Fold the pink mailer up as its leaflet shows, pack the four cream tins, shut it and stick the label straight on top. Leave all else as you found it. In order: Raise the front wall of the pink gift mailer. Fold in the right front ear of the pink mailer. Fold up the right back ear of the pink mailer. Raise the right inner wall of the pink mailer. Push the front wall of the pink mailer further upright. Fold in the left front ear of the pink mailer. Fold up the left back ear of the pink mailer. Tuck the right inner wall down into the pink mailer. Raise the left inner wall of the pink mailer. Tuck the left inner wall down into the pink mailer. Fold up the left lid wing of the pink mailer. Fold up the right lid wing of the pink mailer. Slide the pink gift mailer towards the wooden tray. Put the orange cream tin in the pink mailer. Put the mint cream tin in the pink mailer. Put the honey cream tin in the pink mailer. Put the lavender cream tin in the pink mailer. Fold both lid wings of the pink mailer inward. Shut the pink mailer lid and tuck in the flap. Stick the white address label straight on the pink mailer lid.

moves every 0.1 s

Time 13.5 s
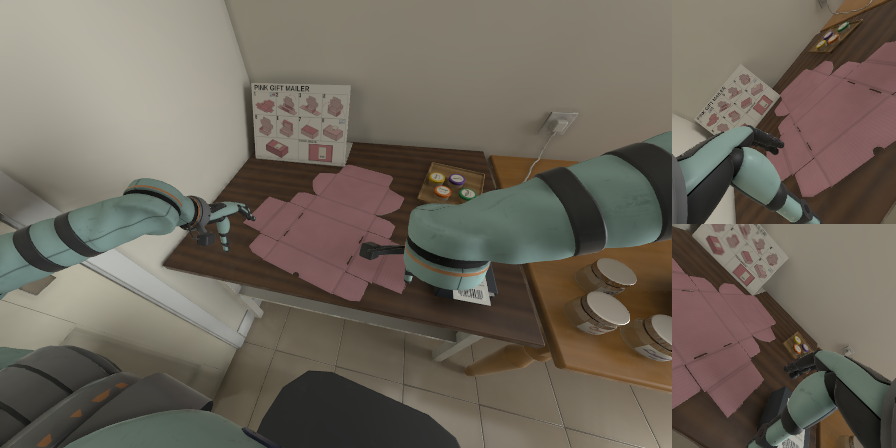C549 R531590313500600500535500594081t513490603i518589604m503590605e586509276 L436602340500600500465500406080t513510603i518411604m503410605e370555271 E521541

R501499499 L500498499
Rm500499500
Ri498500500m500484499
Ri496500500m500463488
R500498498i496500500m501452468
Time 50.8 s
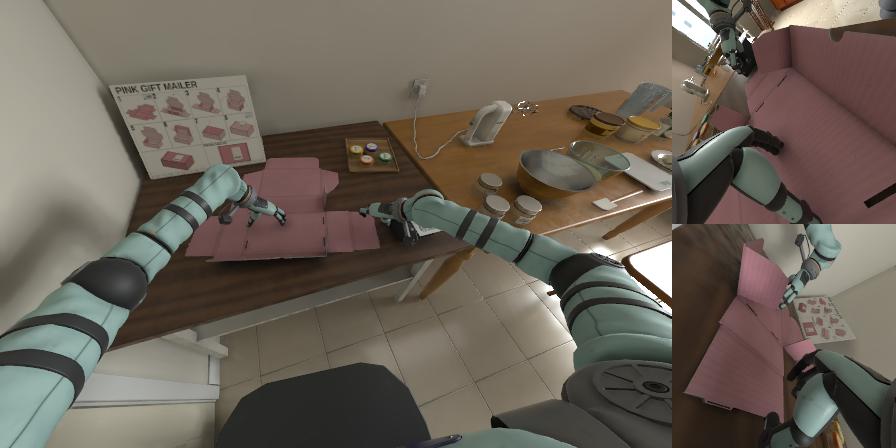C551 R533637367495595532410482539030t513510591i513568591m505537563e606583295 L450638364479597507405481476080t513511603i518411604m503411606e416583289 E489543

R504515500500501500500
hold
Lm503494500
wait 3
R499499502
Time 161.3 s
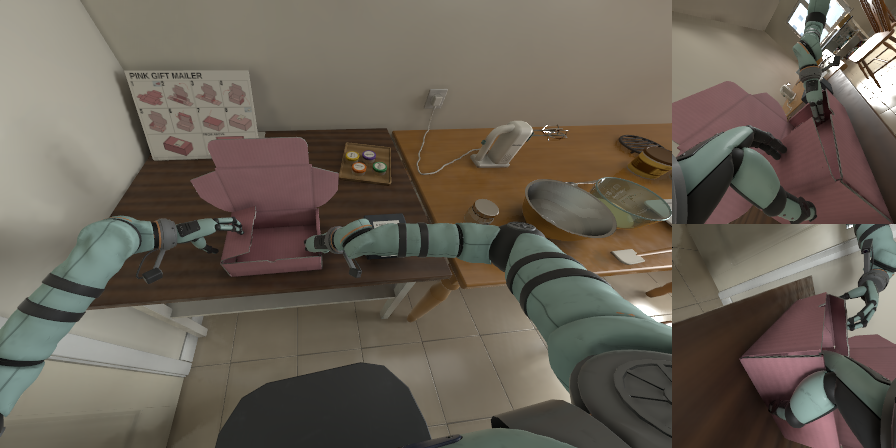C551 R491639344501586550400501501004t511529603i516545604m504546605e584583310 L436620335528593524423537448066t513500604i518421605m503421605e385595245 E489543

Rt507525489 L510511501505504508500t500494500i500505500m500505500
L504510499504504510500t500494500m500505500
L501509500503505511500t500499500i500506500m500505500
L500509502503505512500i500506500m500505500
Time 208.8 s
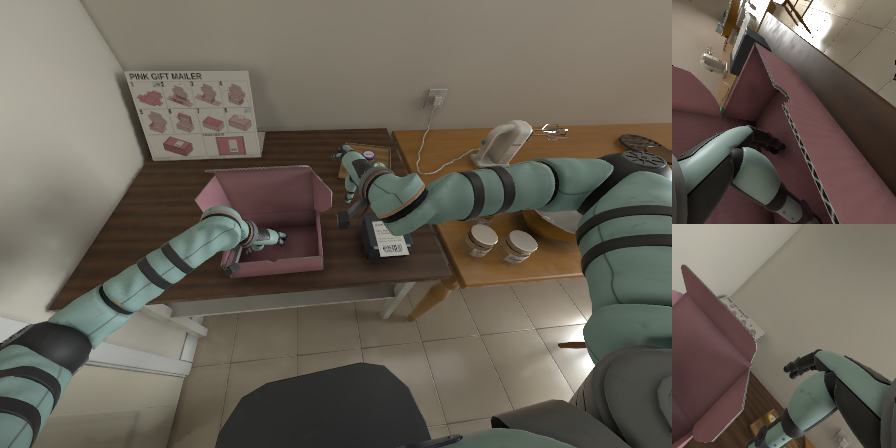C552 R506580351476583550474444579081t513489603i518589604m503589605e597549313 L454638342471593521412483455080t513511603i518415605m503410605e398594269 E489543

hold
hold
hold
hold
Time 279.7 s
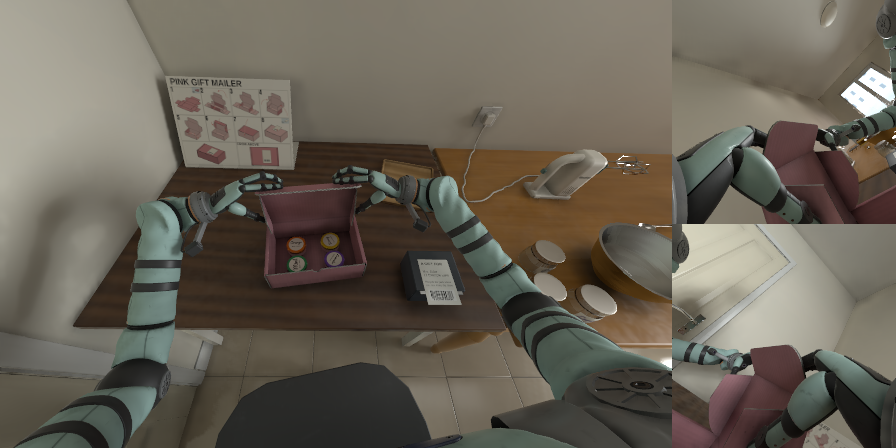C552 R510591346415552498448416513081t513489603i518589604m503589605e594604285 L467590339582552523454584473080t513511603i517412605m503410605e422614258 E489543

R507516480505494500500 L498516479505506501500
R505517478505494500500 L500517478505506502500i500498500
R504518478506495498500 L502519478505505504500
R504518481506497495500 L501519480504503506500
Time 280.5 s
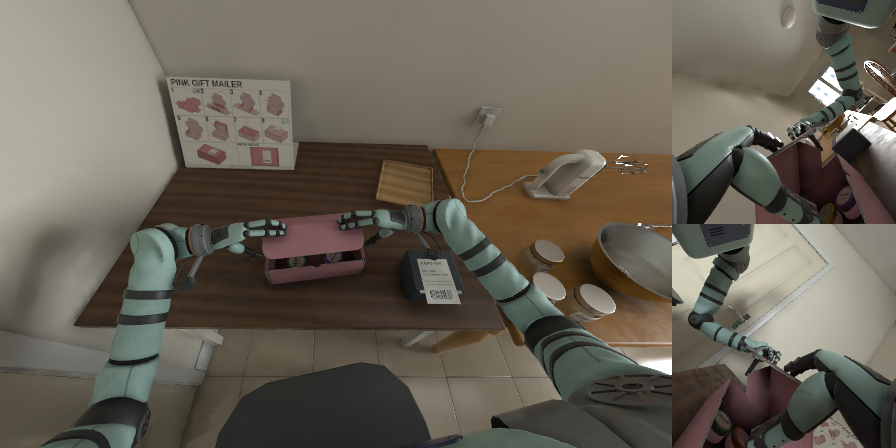C551 R515606331427568497432427497081t514491603i518589604m504593604e601605276 L466606324570568519434573483080t514509604i518410604m504407604e416617247 E489543

R502505496500500492500t498498500i499500500m500494501 L499505496498500507500
Ri500501500m499495501 Lm499506501
Rm499494501
L500499499499500500500m499506501
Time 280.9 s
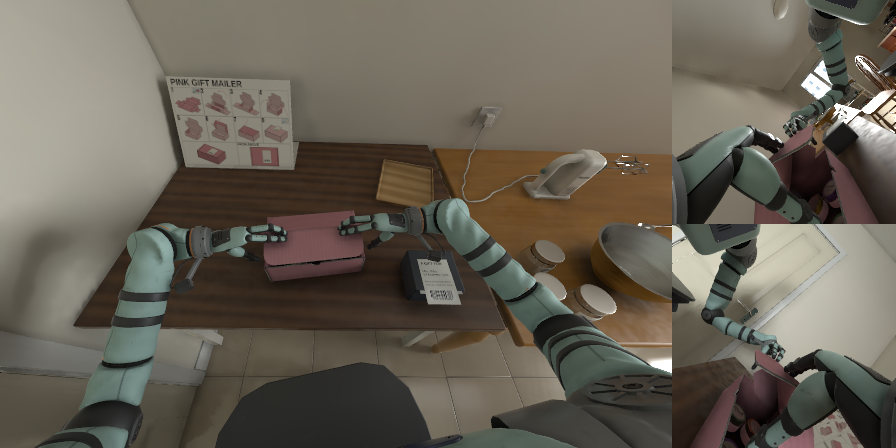C552 R516608330432573497427432497081t513489603i517589604m504591605e603603276 L466607322566573518429569482080t513510603i518411604m504409605e415617246 E489543

Rm499494501
Lm499505502
Rm498495502 L499498501500499501500t500498501i500503501m500504501
L499489506499495504500t500492501i500508501m500502500
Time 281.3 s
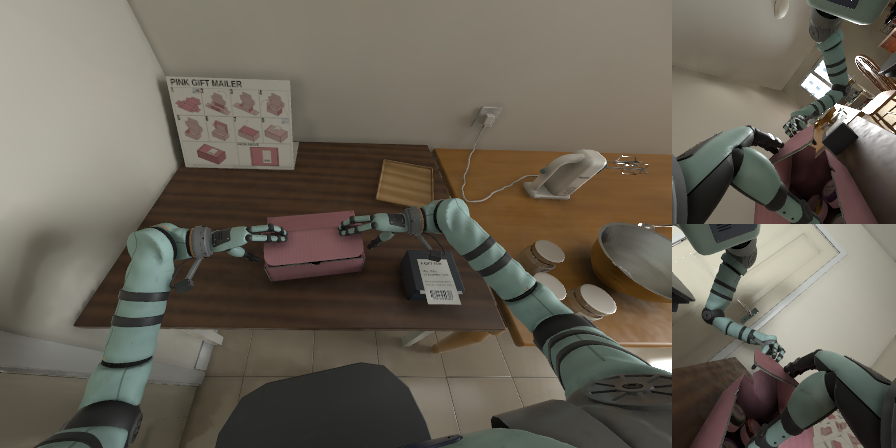C551 R516608330432573497427432496081t513489603i518588604m504590605e603603276 L466607323566573517429568482080t513510603i518411604m504410605e414617246 E489543

Rm498495501 L499480511498490507500t500488501i500511501m500501500e496494511
L500478509497489509500t500488501i500512500m500499500e495493511
L500480504496489509500i500504500
L500482501496489508500t500494499i500504500
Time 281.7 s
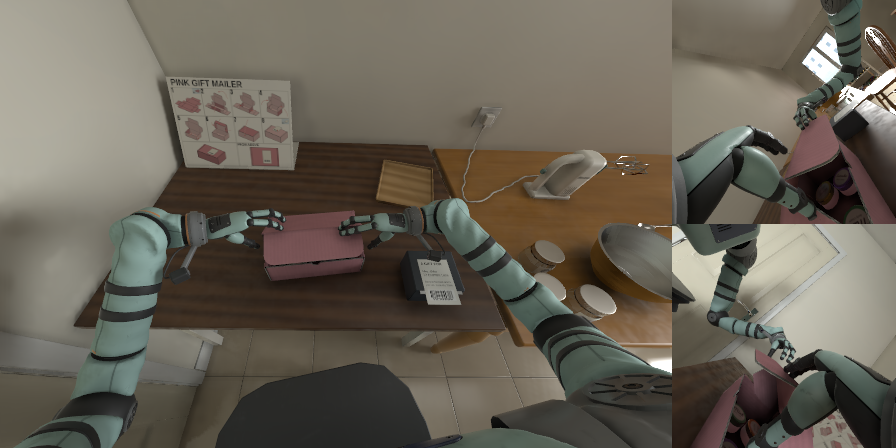C551 R516608330432573497427431496081t513489603i518588604m503590605e603603276 L465600327553582523425558467067t513497606i518424605m504411605e411614250 E489543

L500484500496490508500t500499499i500501500
L500486500496490508500t500496501i500510500m500506501
L501488499496490508500t500500499i500501500m500502500
L503489498495491508500t500499499i500501500m500507500
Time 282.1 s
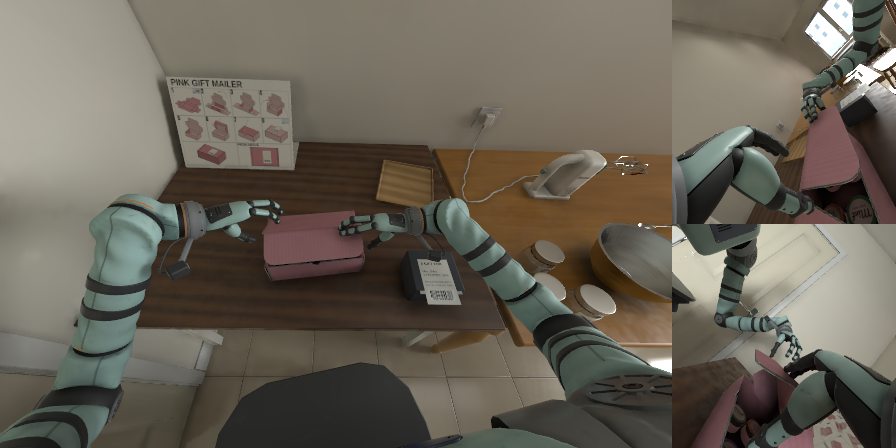C551 R516608330432573497427432496081t513489603i518588604m503590605e603603276 L465594327538589525425546452059t513494606i518430606m504414606e407610254 E489543

L504491497494490508500t500502499i500497500m500510499
L508494498494488508500t500501500m500511500
L513496499493487508500t500493500i500504500m500501500e503491519
Rm499495500 L518497499493487507500t501475497i500516499m500503500
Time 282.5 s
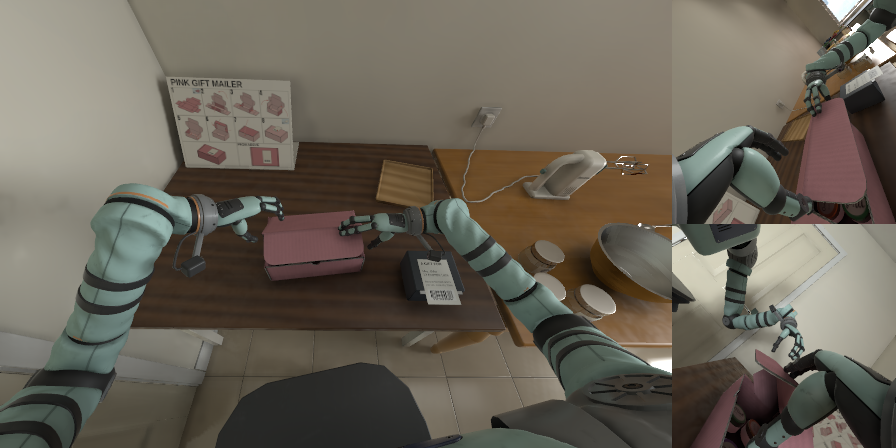C551 R516608330432573497427432496081t513489603i518588604m503590605e604603276 L468592326523595521430531435056t513494605i518428606m504423606e405605261 E489543

L522498500493486506500t500499500i500500499m500501500
L523500500494486505500t500506500i500495500m500505500
Rm500495501 L523501500494486505500
L524502500495487503500
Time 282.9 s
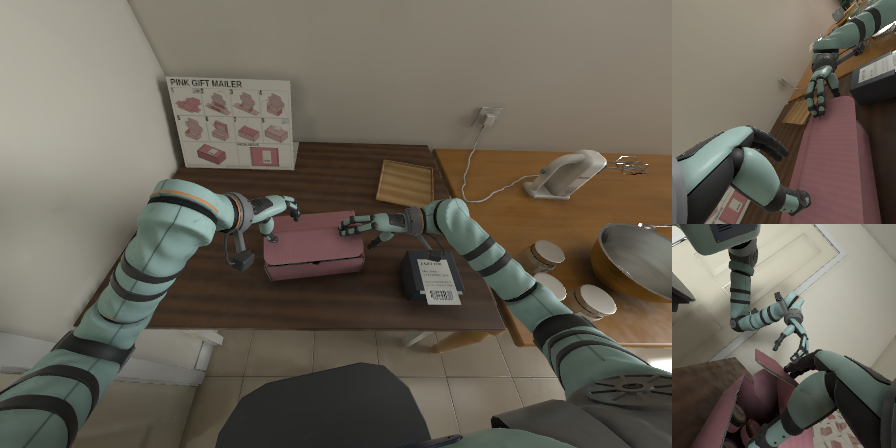C551 R516608330432573497427432496081t513489603i518588604m503590605e603603276 L477593326510598515444518419052t513491605i518428605m504426606e411600272 E489543

L525503501496487502500e526498517
L526503502497487502500
R500498500m499495501 L525504502498488501500
R499491505500501499500 L519506502498491501500
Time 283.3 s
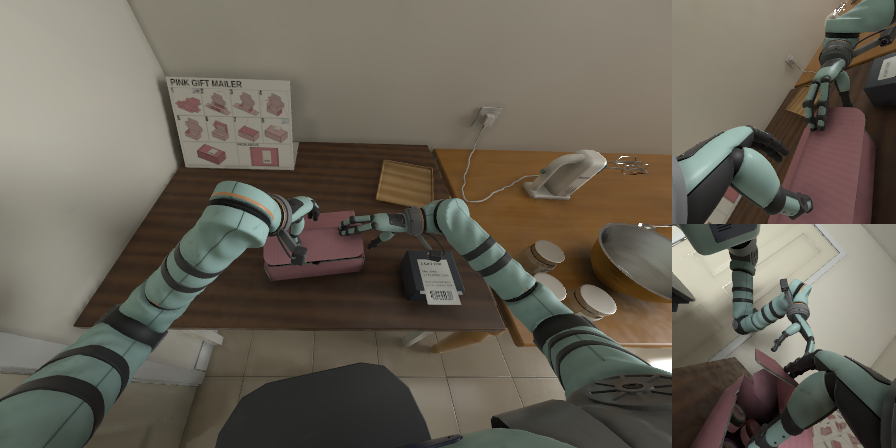C552 R516608330432573497427432497081t513489603i518588604m504589605e603603276 L488595327505599511460512409054t513494605i518427606m504427606e422599278 E489543

R499483511500501498500 L513508501498493500500
R499480518500501496500m499497501 L506510500
R497480524500501495500m500500501 L501512499
R493486530500499492500m501503500 L499508498
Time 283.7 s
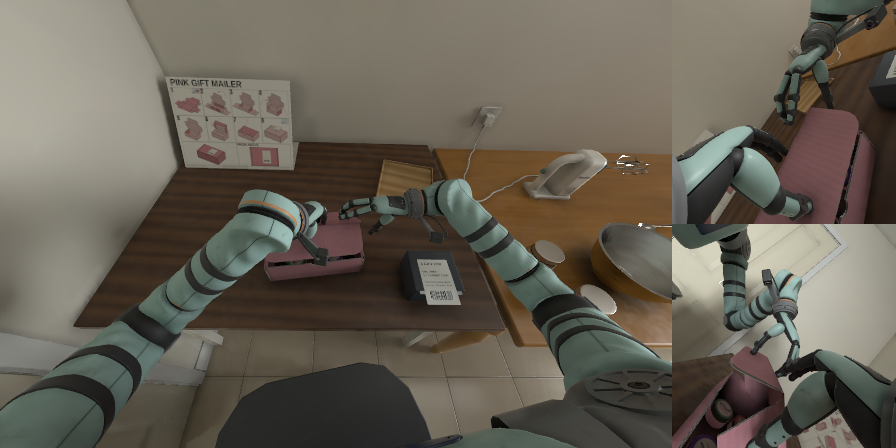C552 R515600338435576498424435498081t513489603i518588604m503586606e603597285 L492600328504599510466510407056t513495605i518427606m504427606e426601278 E489543

R489494535499497489500m501504499
R484498539498497487500 Lt499499500
R480502539498496485500
R477509537498495484500
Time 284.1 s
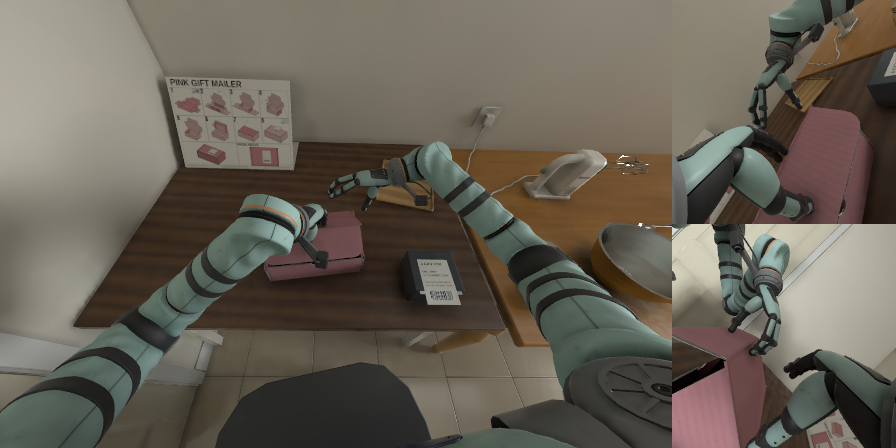C552 R510601354451587492413451494081t513489603i518588604m504589605e592586303 L492601328504599510466511407056t513496605i518426605m504427606e425601277 E489543

R474516534497496484500 Li500501500
R473524526498497485500
R473530518499497487500 L499499499
R477533508499498489500 Lt498498500
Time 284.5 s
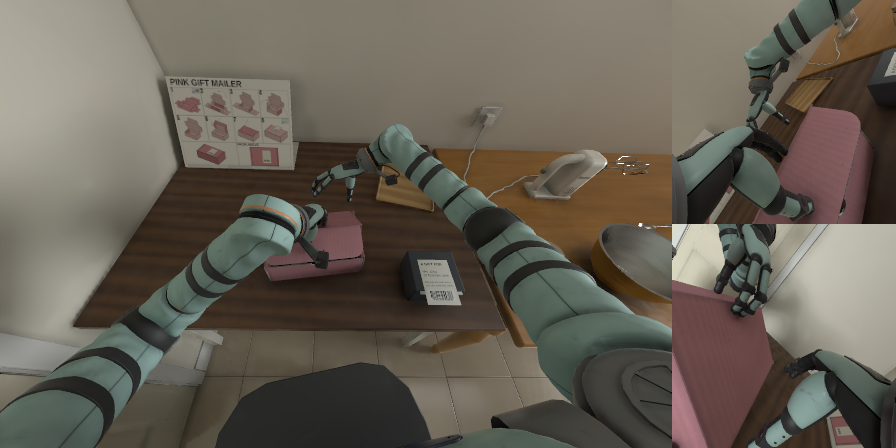C552 R500611367472595485405470490081t513489603i518588604m504590605e571579316 L492601327504599510466511407056t513495605i518427605m504427606e426601277 E489543

R482535501500500490500
R486537497501500492500
R489536497501500494500 Lt498498500
R493522498 Lt499498500
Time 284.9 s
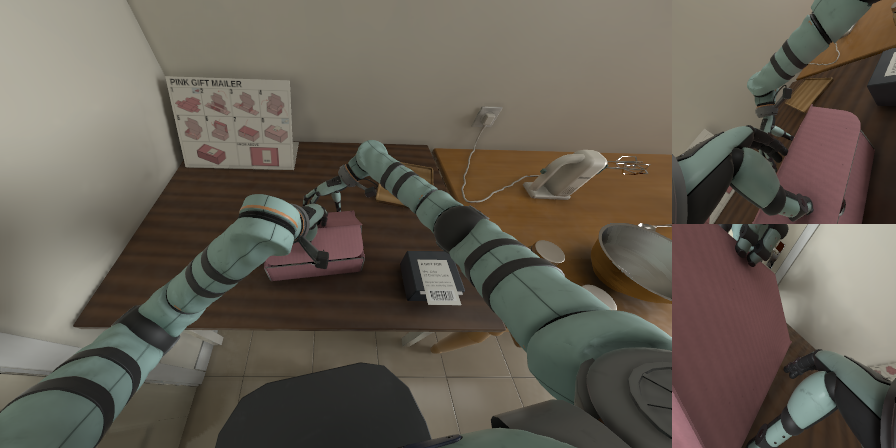C552 R493628367483597484402482490081t513489603i518588604m504590605e558580316 L492601327504599510466511407056t512495605i518426605m504427606e426601277 E489543

R497506498
hold
Li500502500
hold
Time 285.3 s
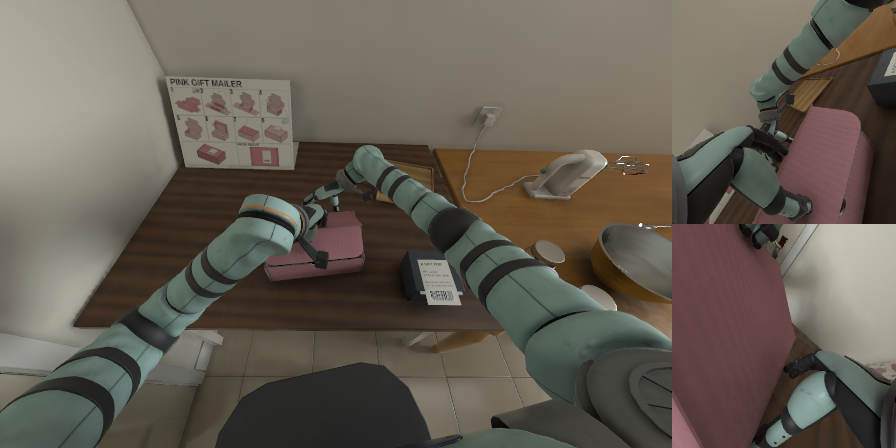C552 R493630367484598485402482490081t513489603i518588604m504590605e557581316 L492601327504599510466510407055t512495605i518427605m504427606e426601277 E489543

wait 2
R501497498 Lt500498500
hold
R500498499
hold
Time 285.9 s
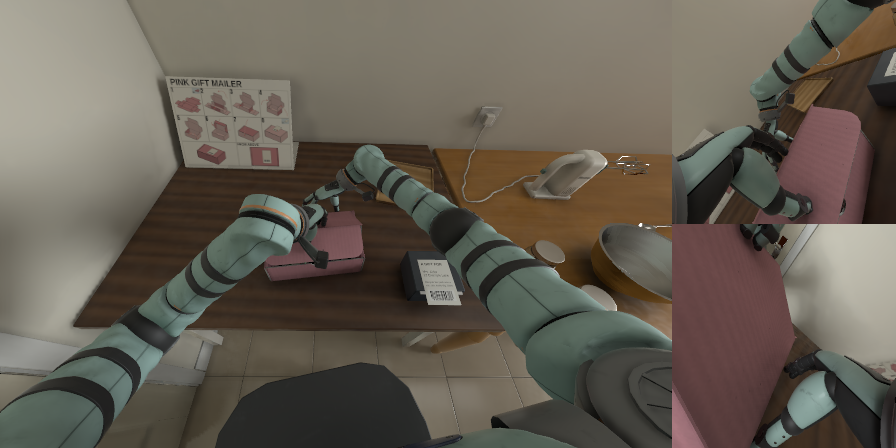C552 R493630367484598485402482490081t513489603i518588604m504590605e558581316 L492601328504599510466510407055t512494604i518427605m504427606e426601277 E489543

Li500502500
R500498497 L499500500502500500500
R501498495 L499501502504500499500
R501499495 L498503503507500497500
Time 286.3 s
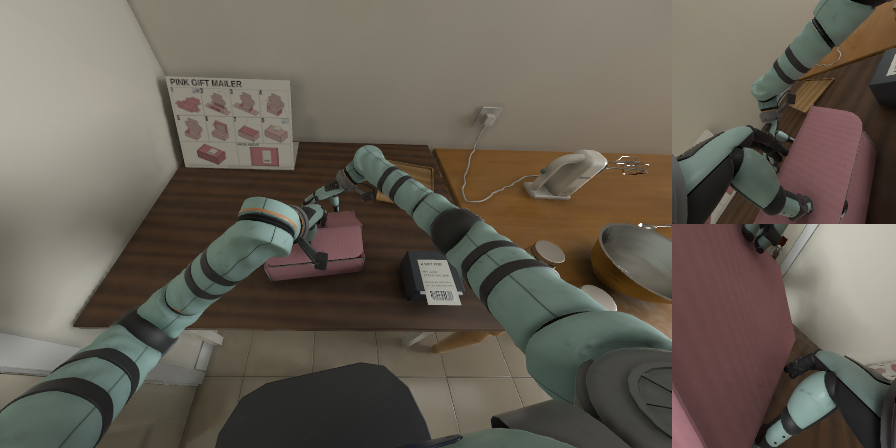C552 R493629366484598485402482490081t513489603i518588604m504590605e559581316 L492601328505599512466513407055t513495604i518428605m504427606e425601276 E489543

R500499495 L498505503511500496500
R500498495 L499507504512501496500i500499500
L499508507509501497500t500497500
L498508509505500498500
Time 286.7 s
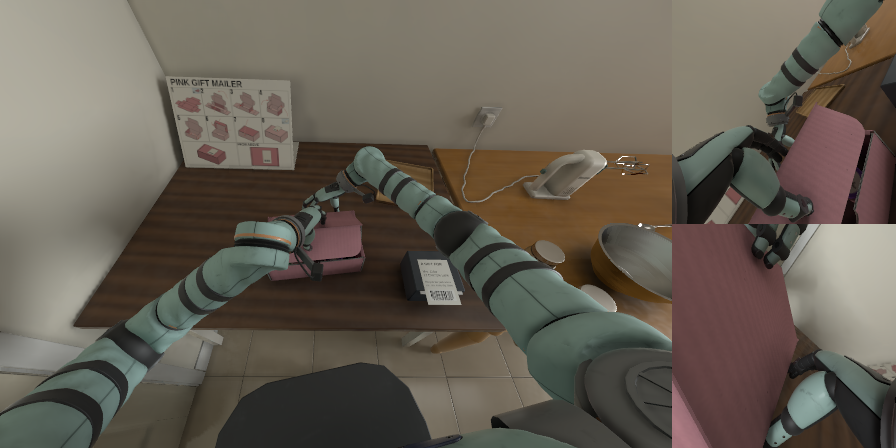C552 R493629365484598485402482490081t512489603i517588604m504590605e560582315 L491604331510596526466528410056t512496604i518428605m504427606e420604272 E489543

L498508512501500500500i500499500
L499507512497500502500t500495500
Ri502502500 L499505511494500503500
L499506505498500500500t499494500
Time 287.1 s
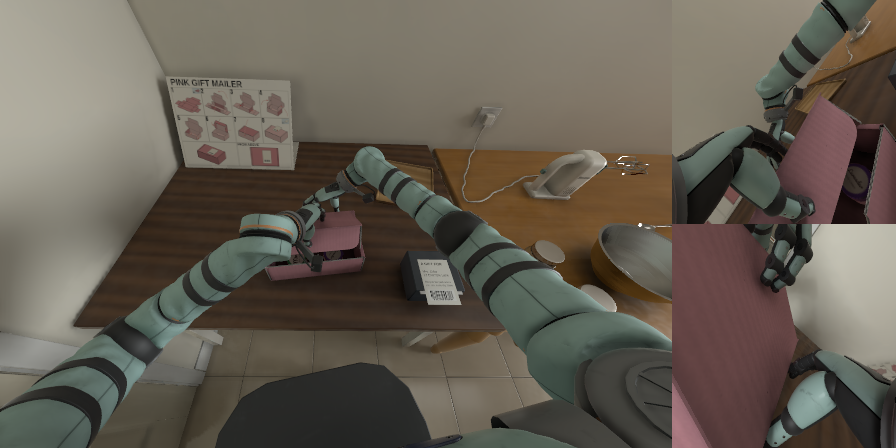C552 R493629365484598485402482490081t512489603i517588604m504590605e560582315 L491607336508597522466523409057t514496604i518427605m504427606e420602274 E489543

L500510497508500497500t498494500
L500512491515500495500
L501512489516500494500t498494500
R500498498500500500500 L501511489515500494500t498494500
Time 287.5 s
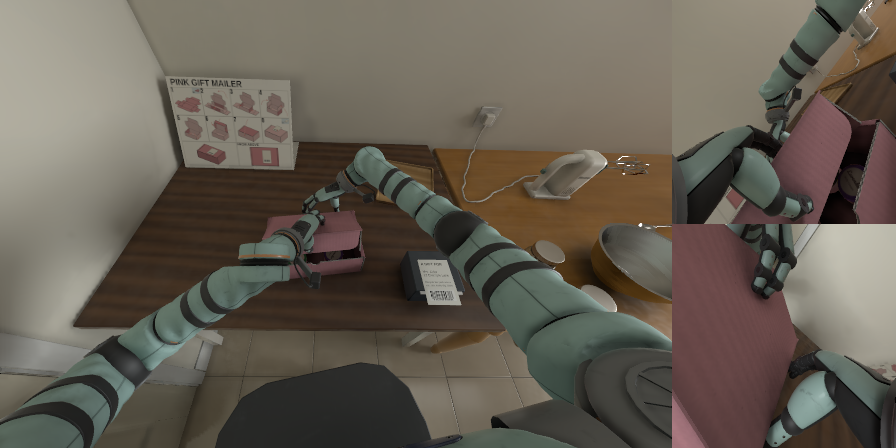C552 R493629365484598485402482490081t512489603i517589604m504590605e560582315 L491612334514592538469540414056t513494604i517425605m504427606e416608265 E489543

L502511489515501495500
Ri502502500 L502508491511501496500i500503500
L501503495i500504500
L501500498502500500500t500497500
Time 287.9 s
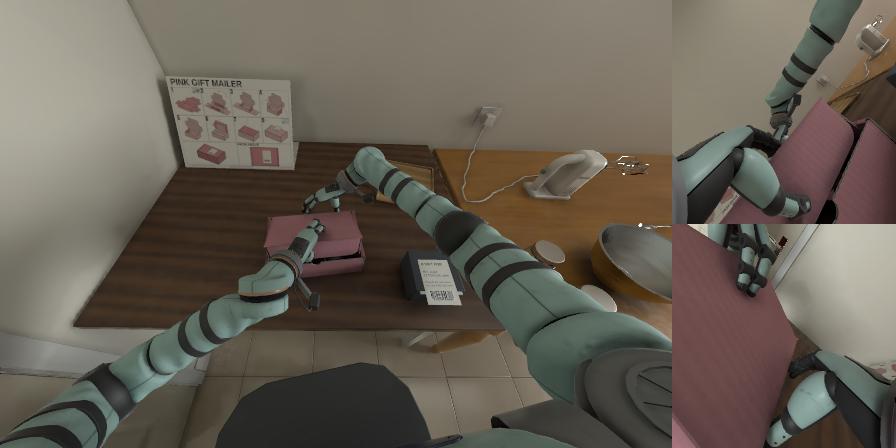C552 R493629365484598485402482490081t512489603i518590604m504590605e561582315 L492615331519584550471554421055t512493604i517424605m504426606e414612256 E489543

L501500499501500500500t500497501i501505500m500501499
hold
Lt500497501i501505500
Li500505500
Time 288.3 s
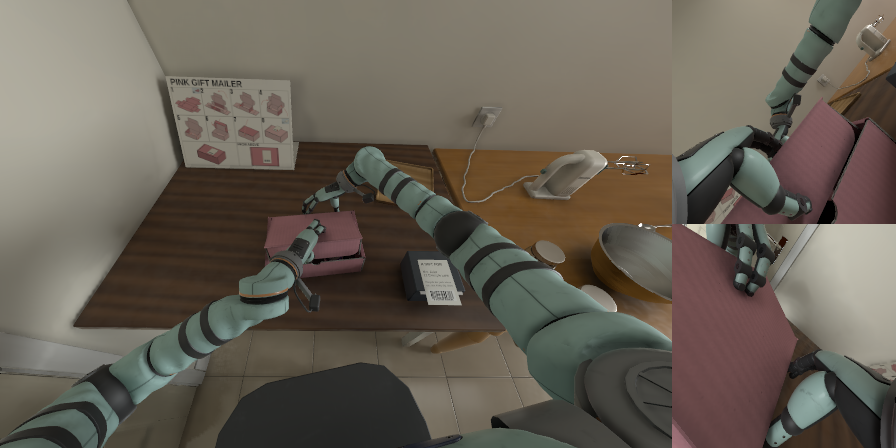C552 R493629365484598485402482490081t512489603i518589604m504590605e561582315 L492615331519584551471554421055t512494605i518426605m504427605e414612256 E489543

L500498499497500501500t501497500
L501497499491500503500
L501497499487500505500t501497500i500506501
L501498498485500506500m500500501e509493520
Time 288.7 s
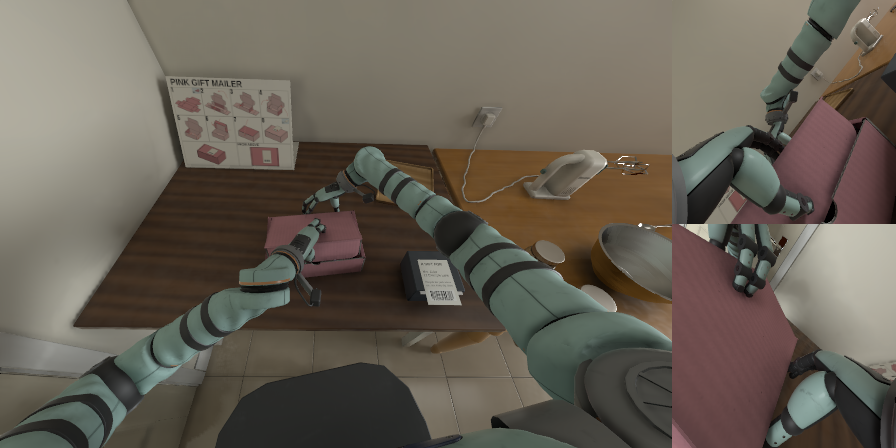C552 R493629365484598485402482491081t512489603i518589604m504590605e561582315 L492614330516590541469544415056t513495605i518425605m504427605e416611260 E489543

L501503496484500507500
L502509494483500507500t499494500i500506500m500502500
Ri501501500 L502511493483500506500
L501510494484500506500t500495500
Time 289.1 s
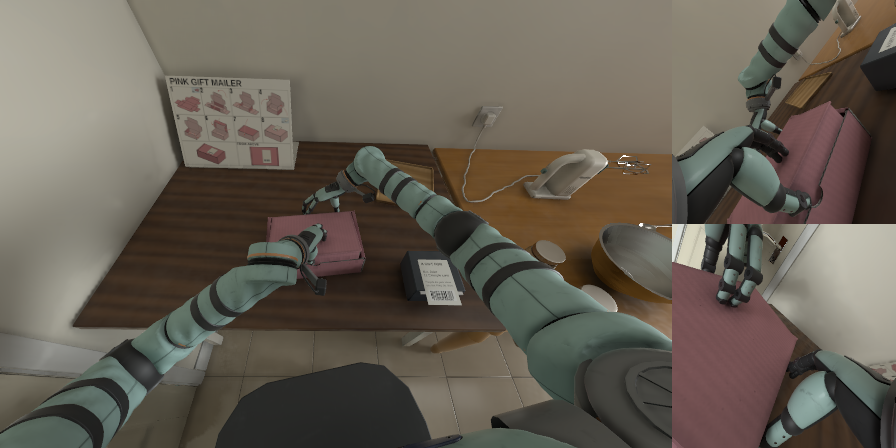C552 R493629365484597485402482490081t512489603i519589604m504590605e561582315 L492618327506598517467518408050t513490605i518428606m504428605e422609265 E489543

Ri499500500 L501509496486501506500t500495500i500505500m500502500
L501508497487501505500t500505500i500498500m500498501
L501505498490500503500
L501502499495500502500i500496500m500498500
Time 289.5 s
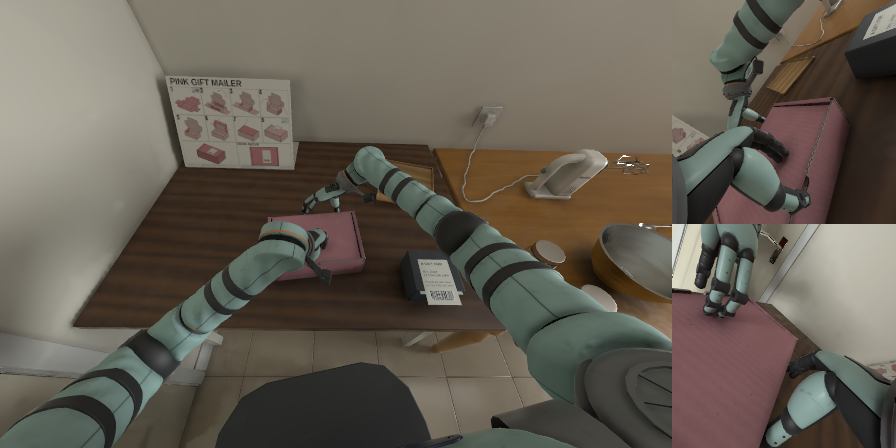C552 R493629365484598485402482490081t512489603i518589604m504590605e561582315 L492621326500600498465498406050t513491605i518428605m503428605e427608269 E489543

hold
R500499499 L500502499
hold
R500499503 L495495501499503500500m500499501
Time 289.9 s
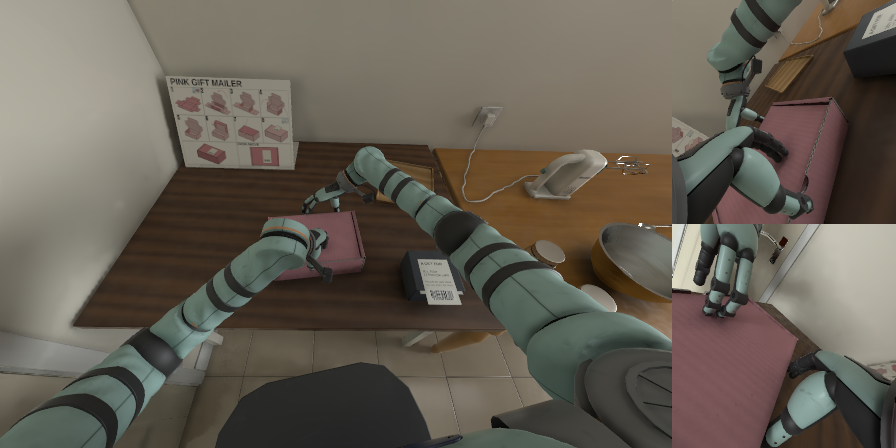C552 R493629365484598485402482490081t512489603i518589604m504590605e560582315 L492621326499600497464497407054t513494605i517427605m503427605e427608270 E489543

R500498509 L488482503499509500500
R503492510500502501500t500505501i500495501m500495500 L481475505500512500500t500507500i500494500m500494501
R508482505500505504500t500511501i500489501m500489500 L476479505500512500500t500512500i500489500m500489500
R515474500500507507500t500512501i500488501m500488500 L474483504499511501500t500515498i500487499m500485499
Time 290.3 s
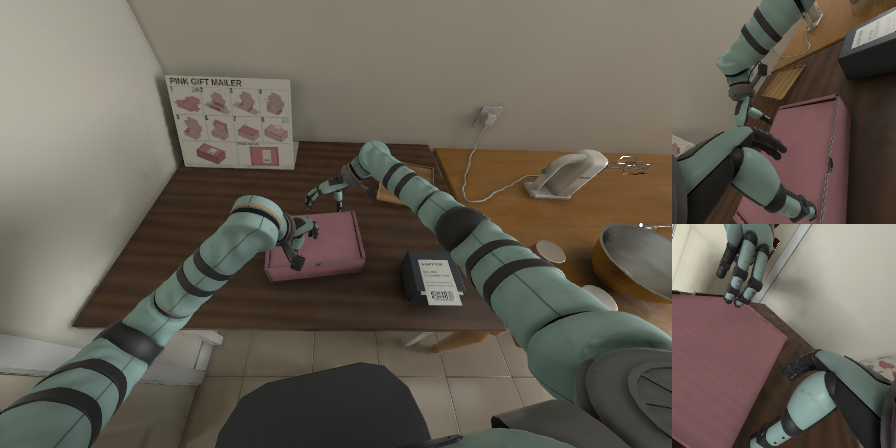C552 R496625368479597485402478495073t512496604i518581606m504583605e561580316 L483613328498600497449496414071t513503605i518418606m503419606e420603272 E489543

R521468499500510510500t500513500i500488500m500488500e540503494 L473486505499511501500t500511498i500490498m500489499
R524471498500511511500t500512500i500489500m500488500 L471488507498511501500i500495499
R523478497500510510500t500512500i500489500m500488500 L468489509498510502500
R522483497500510510500t500513500i500489500m500488500 L466489510498509502500
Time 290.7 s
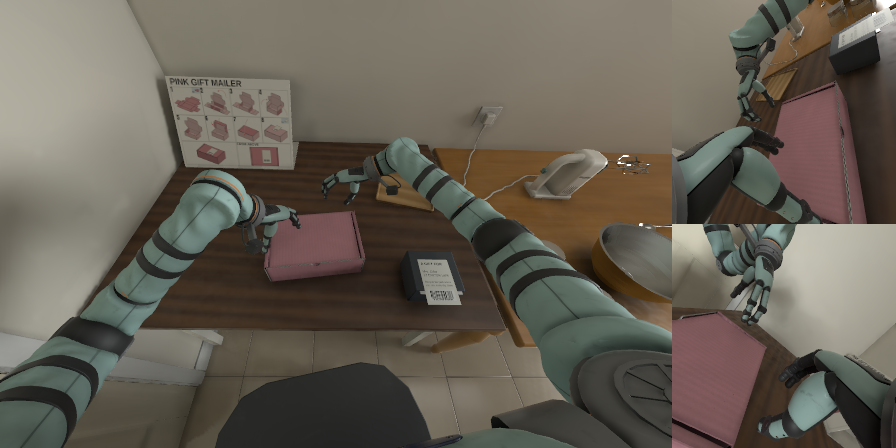C552 R505614368463592490407464510045t512510605i518568606m504568605e578583311 L469608332495600495436493424080t513510603i518411604m503411605e409597273 E489543

R522486496501510510500t500512500i500489500m500488500 L464490511497509503500
R523490494502510509500t500504500i500495500m500495500 L462491512497508503500
R524493493502511509500t501510498i500492498m500496499 L461491513496508504500
R520495494501509507500t501500500i500497500m500498500 L459491514496507505500e489483505
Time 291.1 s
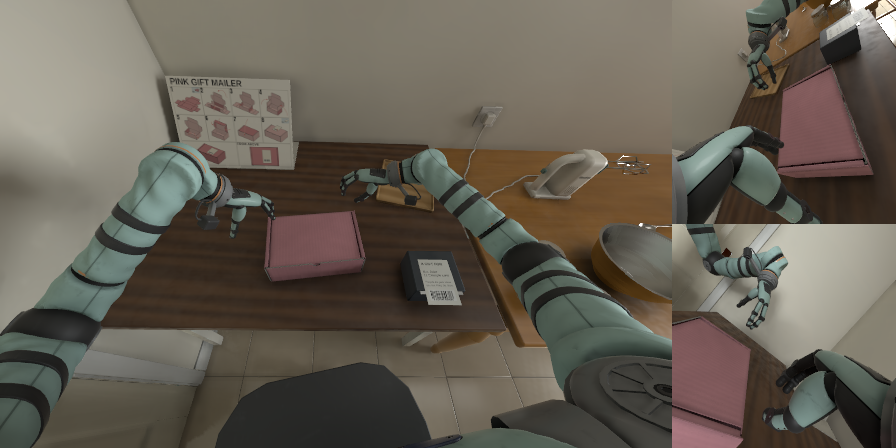C552 R515610367450587500416452523026t513521604i518558605m504560605e592588302 L452605338489599490427485433080t513511603i518411604m503411605e401590274 E489543

Rt500503500i500497500m500496500 L457492515496506505500e491484505
R501499499t501510498i500494499m500496499 L455494516496505505500e492483506
Rt503528490i499482494m500490497 L453494518496505506500e495481509
Rt500501500i500499500m500499500 L464495514497504505500
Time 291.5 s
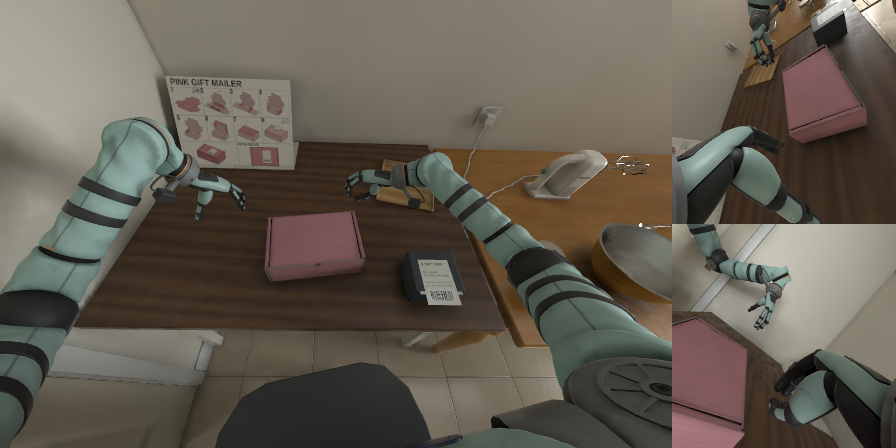C552 R516610367449586501417450525002t514536600i517547602m504553604e594589300 L433603345481597485423476441080t513511603i518411604m503411605e398582276 E489543

Rt499492502i500506502 L484497506
Ri501510503 L497498500
L500498498
hold
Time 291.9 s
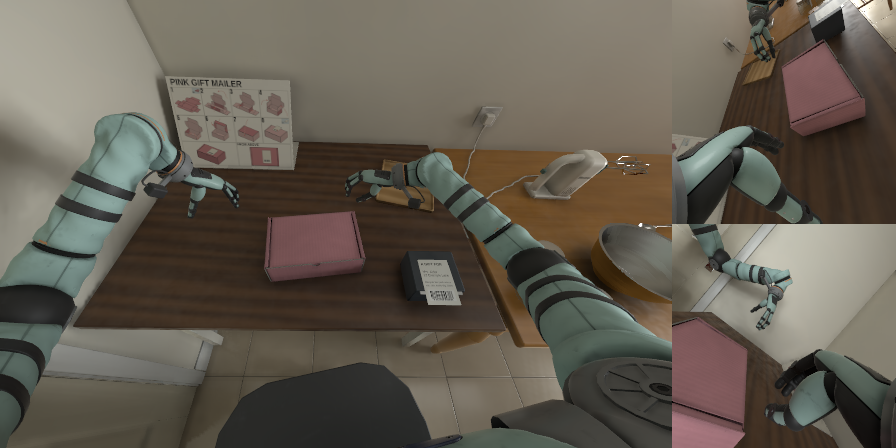C552 R516610367449586501417450525021t513523604i518557605m504556605e594589300 L430602346480597485423474441080t513511603i518411604m503411605e397580277 E489543

hold
B499500499
B495503489
B486508472
B478512456
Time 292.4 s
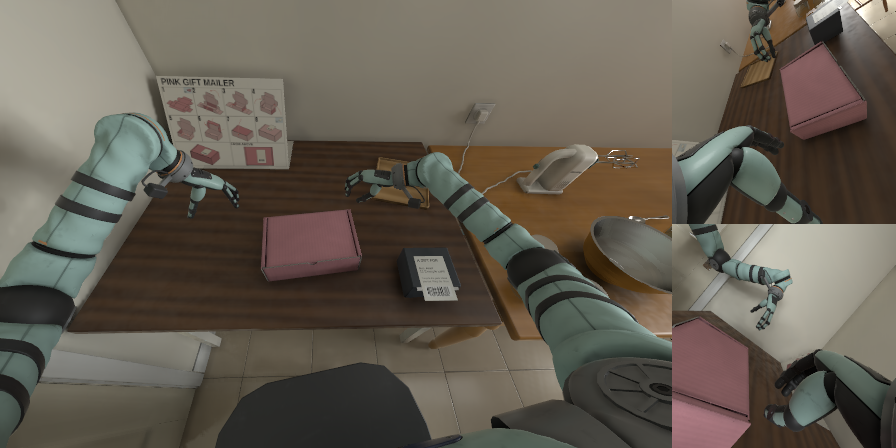C552 R516611366449586500417451525022t513522604i518557605m504556605e594589298 L430603345480597484423474441080t513511603i518411604m503411605e397580275 E489543

R500495494 B474514447
L500497495500500500500 B474514448
B478512457
L499501503 B487507472
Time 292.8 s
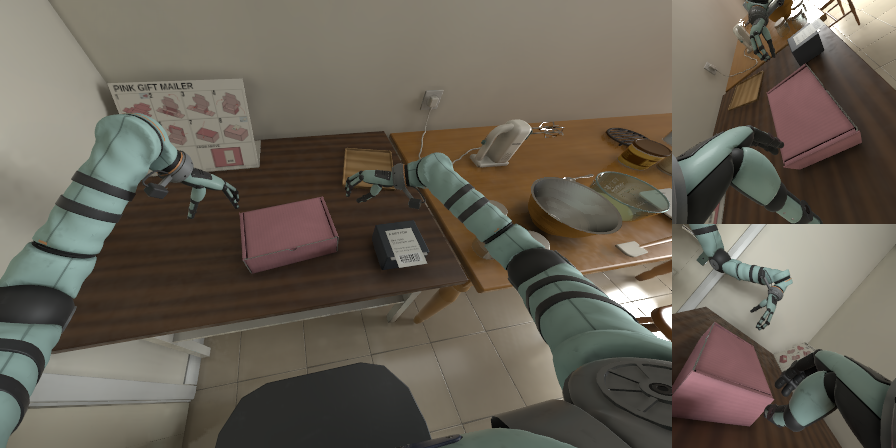C551 R516609367449586501417450524022t513522604i518557605m504556605e594589302 L430602346479597485423474441080t513511603i518411604m503411605e397581279 E489543

hold
hold
hold
hold
